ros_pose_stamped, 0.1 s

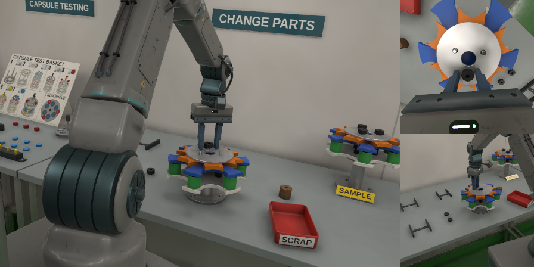R 588 113 146, 0 0 -100, -73 68 0, 36. Base. Camera -242 -331 476, 83 47 -30, 52 -85 8
pose: {position: {x: 0.5879, y: 0.1126, z: 0.1460}, orientation: {x: -0.400, y: 0.917, z: 0.000, w: 0.002}}
gripper: {position: 0.0362}
base: {forward: 0.0000, left: 0.0000, turn_left: 0.000}

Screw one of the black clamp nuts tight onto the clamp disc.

pose: {position: {x: 0.5871, y: 0.1122, z: 0.1449}, orientation: {x: -0.623, y: 0.782, z: 0.000, w: 0.002}}
